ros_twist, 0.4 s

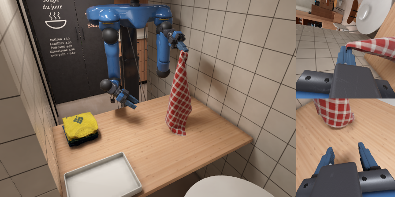R 445 -206 165, 52 66 -55, 81 -59 5, 60. L 571 53 520, 92 0 -40, -40 -11 -91, 2. Base. Camera 1381 -620 829, -75 41 -52, 47 88 1

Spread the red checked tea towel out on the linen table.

right_twist: {linear: {x: -0.006, y: -0.003, z: 0.000}, angular: {x: 0.01, y: -0.02, z: -0.01}}
right_gripper: {position: 0.060}
left_twist: {linear: {x: -0.009, y: -0.006, z: 0.033}, angular: {x: 0.05, y: -0.06, z: -0.03}}
left_gripper: {position: 0.000}
cmd_vel: {linear: {x: 0.000, y: 0.000}, angular: {z: 0.000}}
